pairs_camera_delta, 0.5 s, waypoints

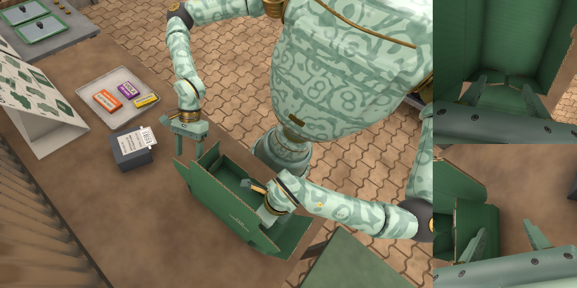R -87 36 752, -7 91 42, -84 -28 47, 68. L 138 210 688, -7 53 84, 68 -60 43, 67. Base. Camera 773, 7 -51 -85

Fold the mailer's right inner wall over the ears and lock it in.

R: position x=+53 y=+49 z=-19 rotation rx=-1.5 ry=+0.7 rz=-2.4 grip=+13 | L: position x=-1 y=+6 z=+7 rotation rx=+1.0 ry=+0.7 rz=-0.1 grip=+1 | base forward=+0 left=+0 turn_left=+0.0
